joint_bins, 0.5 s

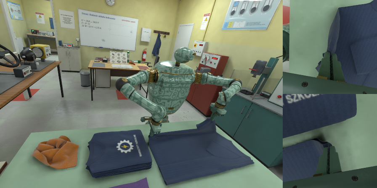R joints 99 57 -111 109 -116 90 115, 419 -291 852, -17 1 -99, -99 2 17, 2. L joints 107 51 -105 119 -116 98 126, 413 217 936, -8 0 -100, 100 -2 -8, 3. Torso joints 290. Base. Camera 1032 -622 1459, -86 30 -41, 28 95 13

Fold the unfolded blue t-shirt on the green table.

130 108 127 90 147 143 99 4 129 99 127 64 145 141 84 7 128 128 128 128
